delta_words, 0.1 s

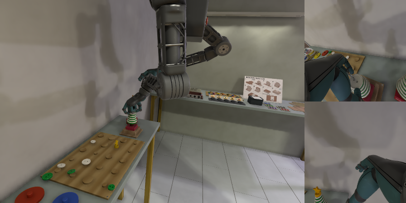R -29 214 1154, -44 79 -42, -86 -24 45, 96, tips 15 -12 123, 21 106 124, 4 106 125, -13 107 122. L -94 362 885, -3 99 17, 83 -7 55, 28, tips 16 -17 107, 16 -74 108, 6 -46 62, -10 -43 56. Base. Camera 479, 2 30 95, 100 -7 0

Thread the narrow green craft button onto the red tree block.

R right 0 L right 0 open 1t500500500i499498500m500501506r500502505 B500500500
